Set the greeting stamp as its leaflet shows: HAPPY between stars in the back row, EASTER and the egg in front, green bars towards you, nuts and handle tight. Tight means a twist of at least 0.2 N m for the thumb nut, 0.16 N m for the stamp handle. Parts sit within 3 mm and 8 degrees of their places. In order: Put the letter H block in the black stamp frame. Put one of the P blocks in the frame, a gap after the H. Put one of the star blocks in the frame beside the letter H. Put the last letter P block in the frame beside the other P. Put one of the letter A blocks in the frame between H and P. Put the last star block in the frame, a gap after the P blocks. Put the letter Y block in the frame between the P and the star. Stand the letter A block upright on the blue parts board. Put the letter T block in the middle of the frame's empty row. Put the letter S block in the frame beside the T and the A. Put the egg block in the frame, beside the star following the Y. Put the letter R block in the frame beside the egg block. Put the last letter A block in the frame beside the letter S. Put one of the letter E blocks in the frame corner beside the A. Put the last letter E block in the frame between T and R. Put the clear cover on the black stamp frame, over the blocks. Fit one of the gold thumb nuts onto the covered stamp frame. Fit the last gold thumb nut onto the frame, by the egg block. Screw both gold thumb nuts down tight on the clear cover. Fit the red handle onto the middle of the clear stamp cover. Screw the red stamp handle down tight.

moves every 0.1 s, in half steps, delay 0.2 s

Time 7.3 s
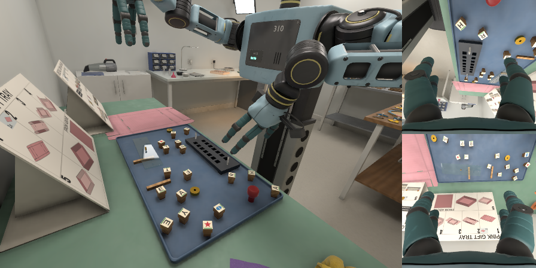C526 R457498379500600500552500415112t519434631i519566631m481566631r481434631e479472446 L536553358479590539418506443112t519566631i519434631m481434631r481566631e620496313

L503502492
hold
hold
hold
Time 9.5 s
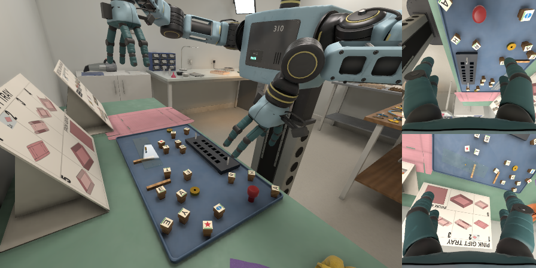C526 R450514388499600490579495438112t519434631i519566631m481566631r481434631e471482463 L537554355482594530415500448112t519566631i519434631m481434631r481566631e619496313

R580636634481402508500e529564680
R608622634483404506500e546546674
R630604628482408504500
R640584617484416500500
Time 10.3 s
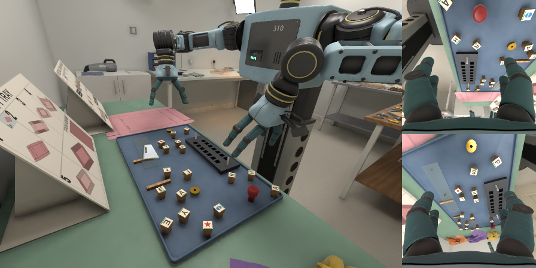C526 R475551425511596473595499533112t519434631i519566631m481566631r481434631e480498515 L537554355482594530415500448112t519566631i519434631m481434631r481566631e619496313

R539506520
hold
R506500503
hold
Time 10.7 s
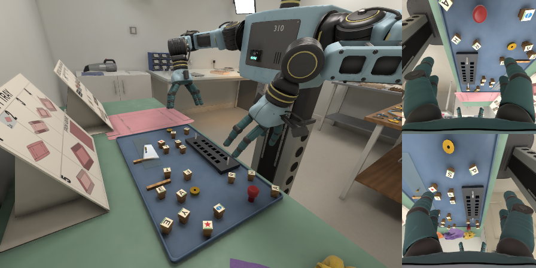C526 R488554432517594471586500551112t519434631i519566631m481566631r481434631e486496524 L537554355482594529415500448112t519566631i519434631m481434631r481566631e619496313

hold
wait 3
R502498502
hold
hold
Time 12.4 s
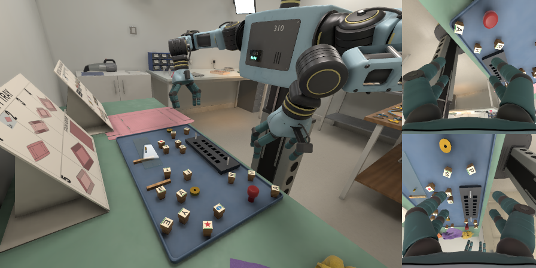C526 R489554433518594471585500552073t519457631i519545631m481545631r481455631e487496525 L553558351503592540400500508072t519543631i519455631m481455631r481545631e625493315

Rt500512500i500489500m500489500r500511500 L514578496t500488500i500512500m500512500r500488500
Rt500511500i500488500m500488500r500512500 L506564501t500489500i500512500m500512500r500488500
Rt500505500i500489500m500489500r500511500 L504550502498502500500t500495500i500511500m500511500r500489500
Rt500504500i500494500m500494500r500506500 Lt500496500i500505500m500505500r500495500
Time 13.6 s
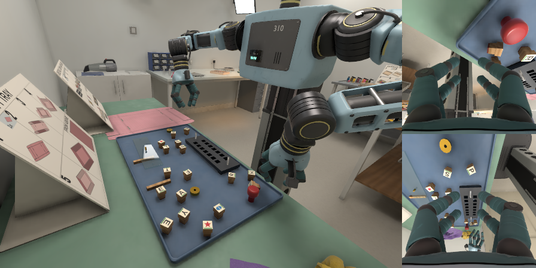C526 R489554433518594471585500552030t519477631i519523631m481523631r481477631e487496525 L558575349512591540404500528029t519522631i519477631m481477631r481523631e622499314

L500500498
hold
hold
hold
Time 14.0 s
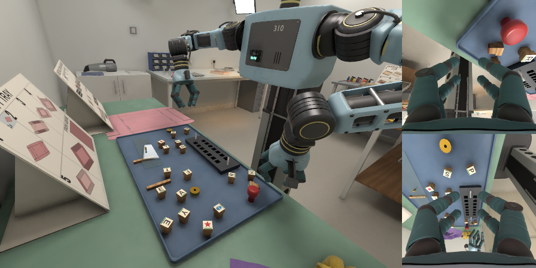C526 R489554433518594471585500552030t519477631i519523631m481523631r481477631e487496525 L557575349512591540404500528030t519523631i519477631m481477631r481523631e622499314

L502486502t500506500i500494500m500494500r500506500
L496474504498498500500
L470470518494490501500i500495500m500495500r500505500
L443478531488484503500
L430500536486480504500
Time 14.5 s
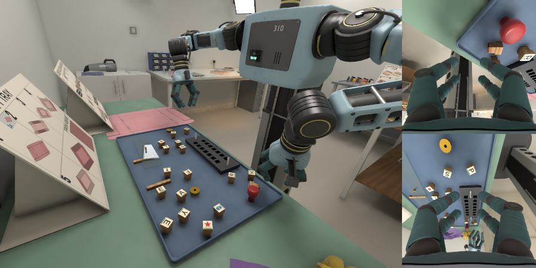C526 R489554433518594471585500552030t519477631i519523631m481523631r481477631e487496525 L557573349511591540404500527037t519527631i519473631m481473631r481527631e622498314

L435522534488482503500e443538493
L456534523492486503500
L479534512
L493524507
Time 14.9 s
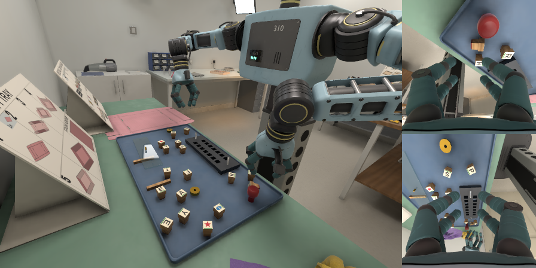C526 R489554433518594471585500552030t519477631i519523631m481523631r481477631e487496525 L548572353507593535402500519041t519529631i519471631m481471631r481529631e615503313

hold
hold
hold
hold
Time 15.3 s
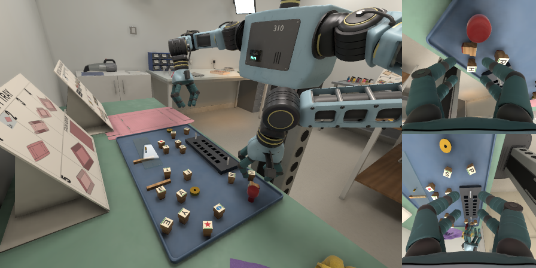C526 R489554433518594471585500552030t519477631i519523631m481523631r481477631e487496525 L545577355505594534401500515041t519529631i519471631m481471631r481529631e612505313

L502506500500502500500
L502514500
L502524500
L502530500
L502532500
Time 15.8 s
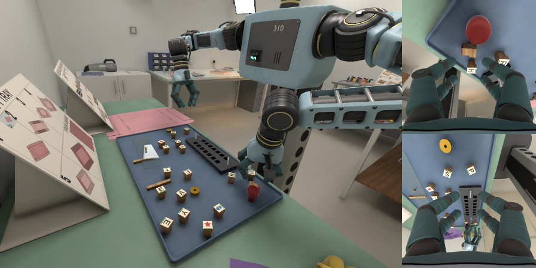C526 R489554433518594471585500552030t519477631i519523631m481523631r481477631e487496525 L545578355505594534401500516041t519529631i519471631m481471631r481529631e612506313

L502528502
L502522502
L502518502
hold
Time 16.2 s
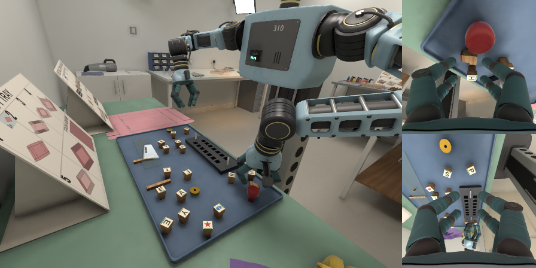C526 R489554433518594471585500552030t519477631i519523631m481523631r481477631e487496525 L545583355506594534401500516041t519529631i519471631m481471631r481529631e611508314

hold
hold
hold
Lt500494500i500506500m500506500r500494500
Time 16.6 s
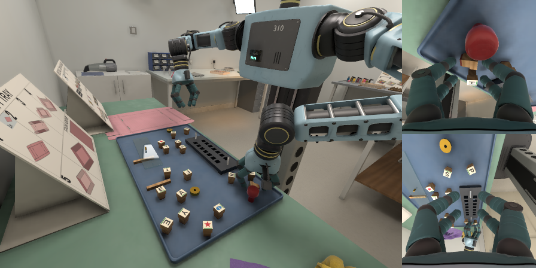C526 R489554433518594471585500552030t519477631i519523631m481523631r481477631e487496525 L545585355506594534401500516041t519529631i519471631m481471631r481529631e611509314

Lt500497500i500504499m500504499r500496499
L500500500t500489497i500518495m500518495r500482495
Lt500479492i500533486m500533486r500467486
Lt500472488i500540478m500540478r500460478
Lt500500501i500501501m500498502r500502502
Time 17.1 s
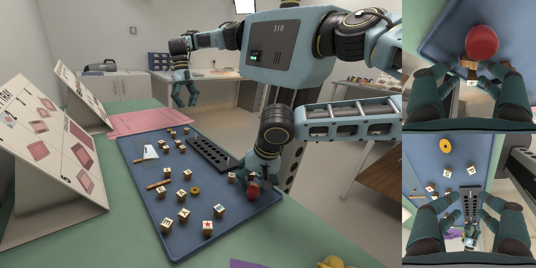C526 R489554433518594471585500552030t519477631i519523631m481523631r481477631e487496525 L545585355506594534401500516031t519524630i519477630m481477630r481523630e611509314

Lt500490498i500516495m500513496r500487496
Lt500480492i500530485m500527487r500473486
Lt500474488i500537478m500534480r500465479
Lr500466479
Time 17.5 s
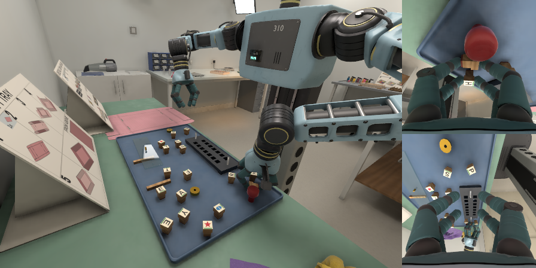C526 R489554433518594471585500552030t519477631i519523631m481523631r481477631e487496525 L545585355505594534401500516023t519521630i519481630m481484629r481516629e611509314

Lm500532480
Lt500476489
hold
hold
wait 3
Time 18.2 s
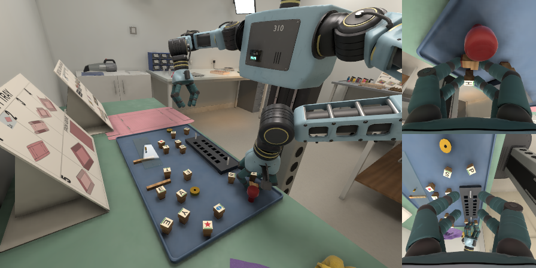C526 R489554433518594471585500552030t519477631i519523631m481523631r481477631e487496525 L545585355505594534401500516021t519520629i519482630m481486629r481515629e611509314

hold
L502496502
L502482502
L502464500
L500440500
L498420502500494500500
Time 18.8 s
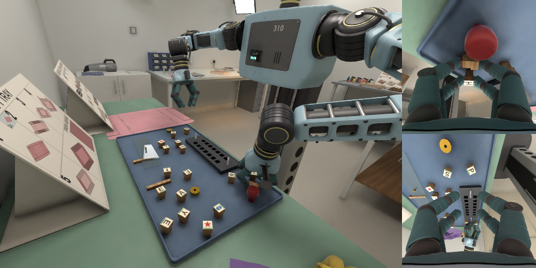C526 R489554433518594471585500552030t519477631i519523631m481523631r481477631e487496525 L545585355505594534401500516021t519520629i519482630m481486629r481515629e611508314

L484414504500476500500
L470420505500454500500
L451442508500426500500
L434464508502402500500
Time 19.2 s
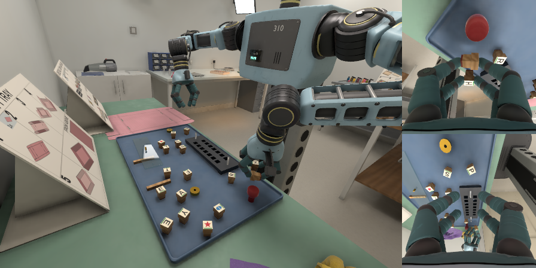C526 R489554433518594471585500552030t519477631i519523631m481523631r481477631e487496525 L544574355504594534401500512021t519520629i519482630m481486629r481515629e613505313

L424484507502386500500
L420492505502378500500
L420496505500374502500e462520500
L420498503500374502500e454526501
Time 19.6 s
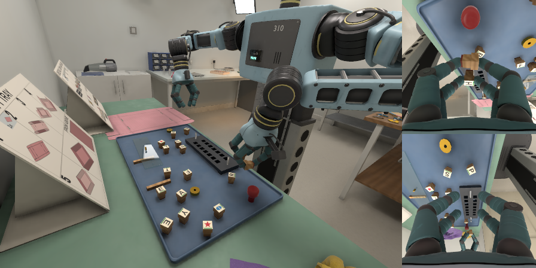C526 R489554433518594471585500552030t519477631i519523631m481523631r481477631e487496525 L534567356489594532406500466021t519520629i519482630m481486629r481515629e612504313

L422502503500374504500e442534505
L426506501500378504500
L436522501500394504500
L450540500500414502500
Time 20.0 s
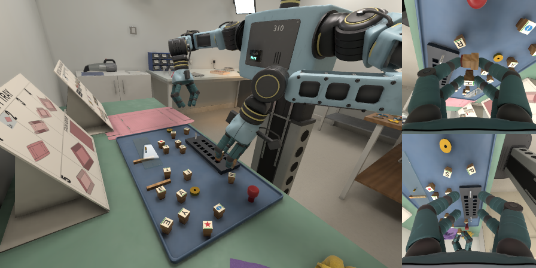C526 R489554433518594471585500552030t519477631i519523631m481523631r481477631e487496525 L521567355472594517448500415021t519520629i519482630m481486629r481515629e605508313

L470558499500444502500
L486568500498468502500
L496562500
L500550502
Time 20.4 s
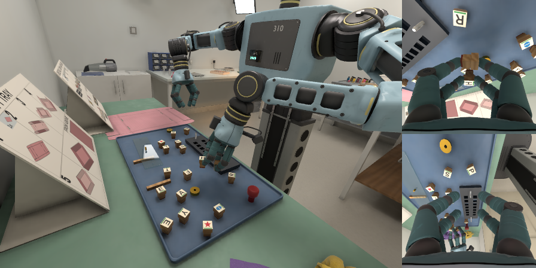C526 R488554433518594471585500552030t519477631i519523631m481523631r481477631e487496525 L512572355466594502496500400021t519520629i519482630m481486629r481515629e596515315

L502532502
hold
hold
hold
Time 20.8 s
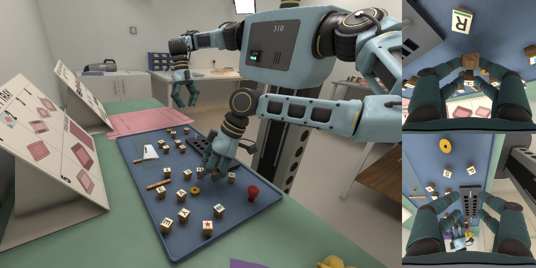C526 R489554433518594471585500552030t519477631i519523631m481523631r481477631e487496525 L511580355466594499502500400021t519520629i519482630m481486629r481515629e595519317

hold
L502506500
L502510500
L502516500
L502516500
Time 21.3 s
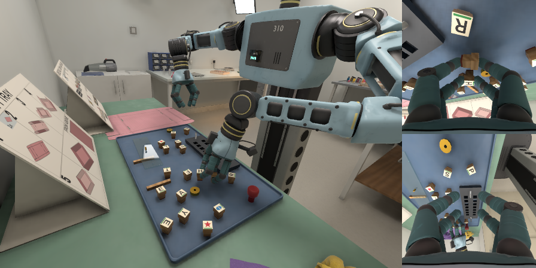C526 R489554433518594471585500552030t519477631i519523631m481523631r481477631e487496525 L511581355466594499502500400021t519520629i519482630m481486629r481515629e596520317

L502514500
L502510502
L502506502
hold
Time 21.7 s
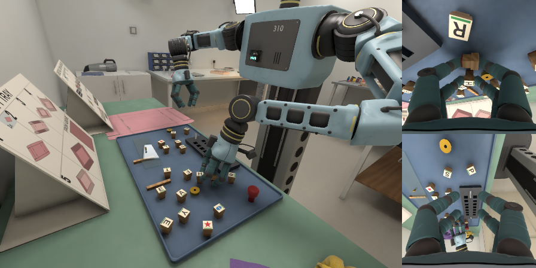C526 R489554433518594471585500552030t519477631i519523631m481523631r481477631e487496525 L511584355466594499502500400021t519520629i519482630m481486629r481515629e596520318

hold
L502500500
Li500537477m500532481
hold
Lt500480492i500532482m500528485r500470483
Lt500491497i500515494m500512495r500487494
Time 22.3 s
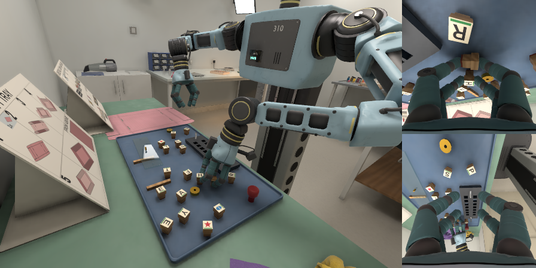C526 R489554433518594471585500552030t519477631i519523631m481523631r481477631e487496525 L511585355466594499502500400021t519520629i519482630m481486629r481515629e596521318

Lt500501500i500499500m500499500r500501500
Lt500503500i500497500m500497500r500503500
Lt500504500i500496500m500496500r500504500
Lt500508501i500492501m500489501r500510501
Lt500508501i500492501m500489501r500510501
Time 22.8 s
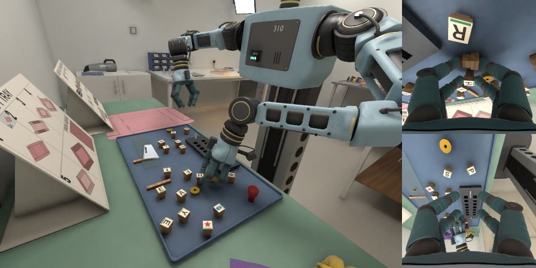C526 R489554433518594471585500552030t519477631i519523631m481523631r481477631e487496525 L511585355466594499502500400026t519522630i519480630m481484629r481518630e596521318

Lt500504501
Lm500495501
L502498500
hold
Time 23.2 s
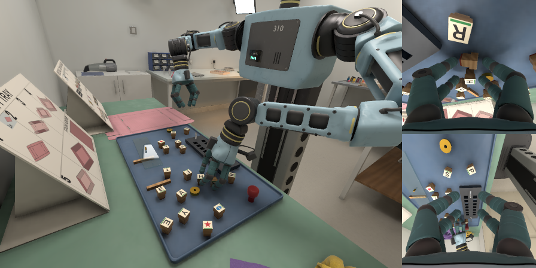C526 R489554433518594471585500552030t519477631i519523631m481523631r481477631e487496525 L511585355466594499502500400041t519530631i519473631m481474630r481527630e596521318

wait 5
L502486502
L502472502
L500452500e495478491
L500438500
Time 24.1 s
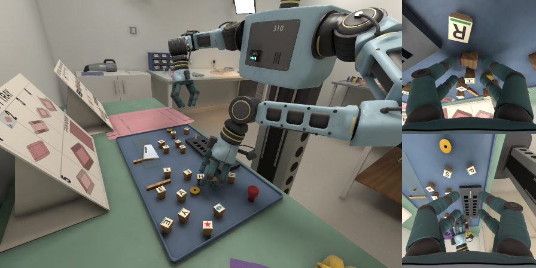C526 R489554433518594471585500552030t519477631i519523631m481523631r481477631e487496525 L511584355466594499502500400041t519529631i519471631m481471631r481528631e596521318

L502432500
L502438502
hold
L500484502502502498500
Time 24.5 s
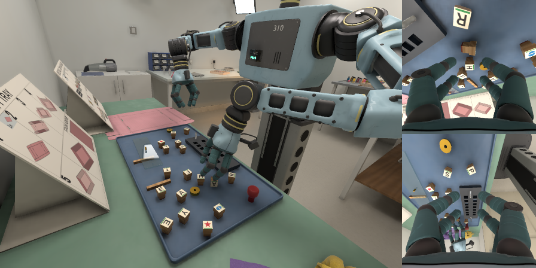C526 R489554433518594471585500552030t519477631i519523631m481523631r481477631e487496525 L511575355465594499503499400041t519529631i519471631m481471631r481528631e596517316

L502510500
L502526500
L502534500
L502530502
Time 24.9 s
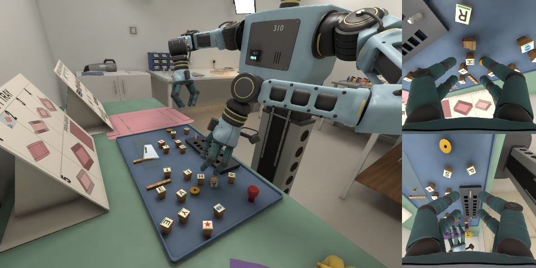C526 R489554433518594471585500552030t519477631i519523631m481523631r481477631e487496525 L511572355466594500502500400041t519529631i519471631m481471631r481528631e595516316

L502520502
hold
L502504500
hold
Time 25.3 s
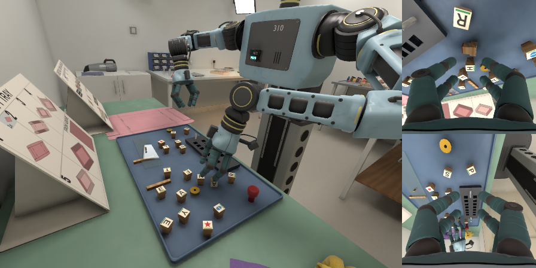C526 R489554433518594471585500552030t519477631i519523631m481523631r481477631e487496525 L511577355466594500502500400041t519529631i519471631m481471631r481528631e595517316

hold
hold
L502506502500502502500
L502514502
L502524500
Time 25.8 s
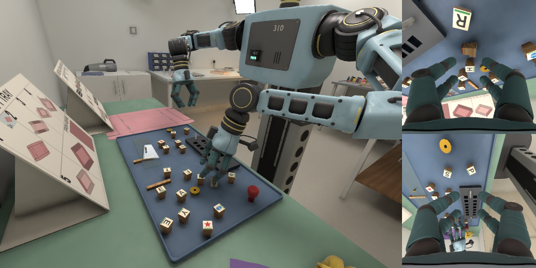C526 R489554433518594471585500552030t519477631i519523631m481523631r481477631e487496525 L511577355466594500502500400041t519529631i519471631m481471631r481528631e595518316

L502530500
L502530500
L502528500
L502522500
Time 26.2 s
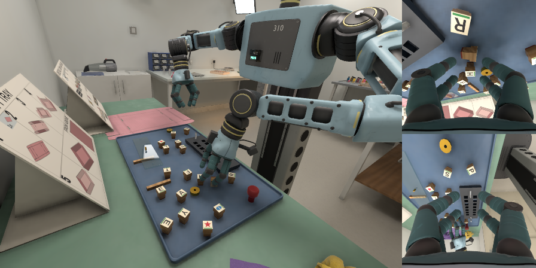C526 R489554433518594471585500552030t519477631i519523631m481523631r481477631e487496525 L511581355466594500501500400041t519529631i519471631m481471631r481528631e596519317

L502518502
hold
hold
hold
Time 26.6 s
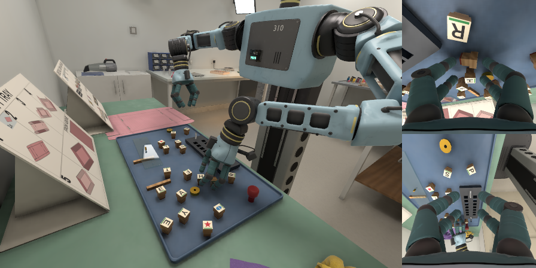C526 R489554433518594471585500552030t519477631i519523631m481523631r481477631e487496525 L511585355466594500501500400041t519529631i519471631m481471631r481528631e596520318

L502500500
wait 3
Lt500495500i500506500m500506500r500495500
Lt500489500i500511500m500512500r500489500
Lt500496500i500503500m500503500r500497500
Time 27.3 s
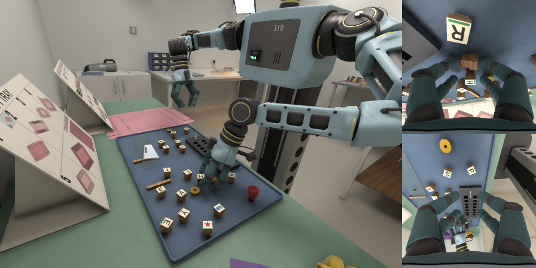C526 R489554433518594471585500552030t519477631i519523631m481523631r481477631e487496525 L511585355466594500501500400041t519529631i519471631m481471631r481528631e596520318

Lt500493498i500512497m500512497r500488497
Lt500483494i500526489m500526489r500475490
Lt500473488i500539478m500539478r500462479
Lt500473487i500538477r500466480
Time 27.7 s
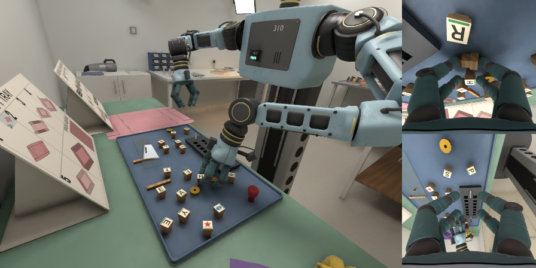C526 R489554433518594471585500552030t519477631i519523631m481523631r481477631e487496525 L511585355466594500501500400025t519521630i519480630m481481630r481519630e596520318

hold
Lt500475488m500532480
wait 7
L502498500
L502486500
L502468500
L502446502
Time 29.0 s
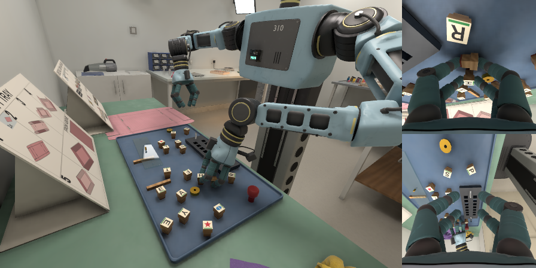C526 R489554433518594471585500552030t519477631i519523631m481523631r481477631e487496525 L511585355466594500501500400021t519519630i519481630m481485629r481515629e596520318

L498428504
L492418517e477478491
L480420537
L463436563
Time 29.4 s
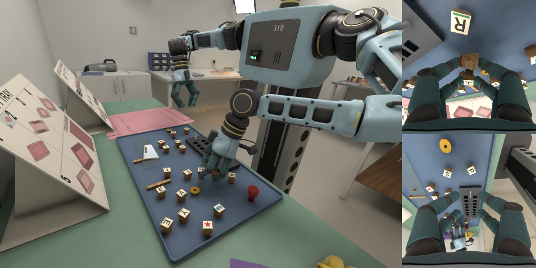C526 R489554433518594471585500552030t519477631i519523631m481523631r481477631e487496525 L511578355465594500501500400021t519519630i519481630m481485629r481515629e596518317

L448458587
L437482602500498500500
L436504606
L446526593
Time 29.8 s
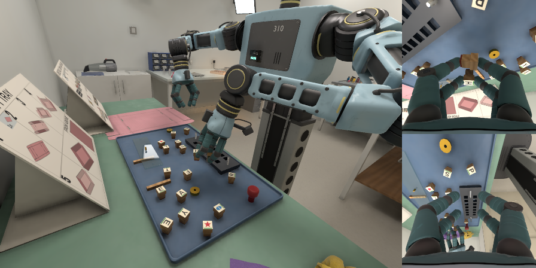C526 R489554433518594471585500552030t519477631i519523631m481523631r481477631e487496525 L506568363466594500501500400021t519519630i519481630m481485629r481515629e587518318

L460544571498498500500
L477556543e466524534
L490562521e488520521
L499556506e503514510
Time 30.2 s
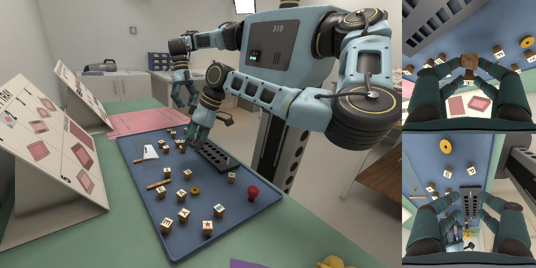C526 R488554433518594471585500552030t519477631i519523631m481523631r481477631e487496525 L497570378466594499502500400021t519519630i519481630m481485629r481515629e572524326

L502546502
L504528500
hold
hold
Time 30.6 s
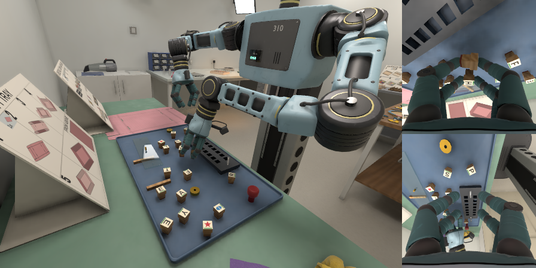C526 R488554433518594471585500552030t519477631i519523631m481523631r481477631e487496525 L495579380466594499502499400021t519519630i519481630m481485629r481515629e570527329

hold
hold
hold
hold
hold
